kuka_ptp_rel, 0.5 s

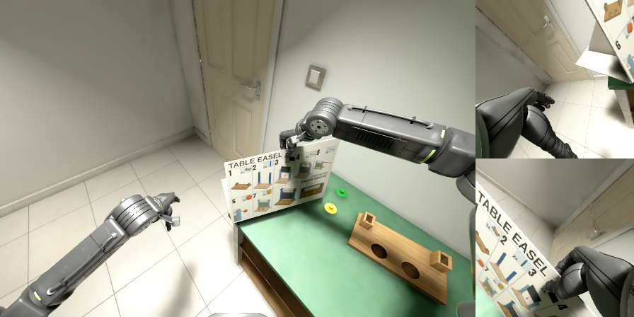R joints 91 48 -94 100 74 -59 32, 565 -156 340, -9 -4 -99, 90 42 -10, 0, tips 13 33 104, 18 44 106, 4 43 104, -11 41 102, -23 40 92. L joints 5 46 -25 132 19 -81 45, 421 217 206, 0 0 -100, -100 0 0, 81, tips 13 10 103, 18 -89 104, 3 -90 105, -11 -90 102, -24 -88 86. Torso joints 838. Base. Head 0 45. Camera 133 5 751, 71 0 -71, 0 -100 0

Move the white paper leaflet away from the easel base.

R: PTP_REL {A1 0.13, A2 -0.19, A3 -0.01, A4 0.27, A5 -0.23, A6 -0.24, A7 0.46}
L: PTP_REL {A1 -0.42, A2 0.39, A3 0.37, A4 0.12, A5 0.25, A6 0.43, A7 0.06}
SET_base({forward 0.2, left -0.3, turn_left -0.03})
